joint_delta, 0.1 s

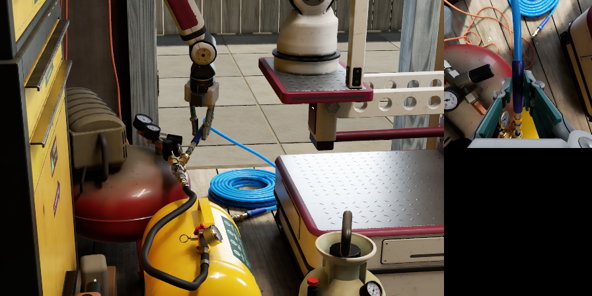R joints 2 61 -19 142 -9 -25 -70, 622 -154 358, 1 -22 -97, -92 38 -9, 18. Torso joints 67. Camera 782 1772 1015, -11 -93 -34, -99 11 0

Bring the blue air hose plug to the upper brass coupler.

R490501503498508503504482
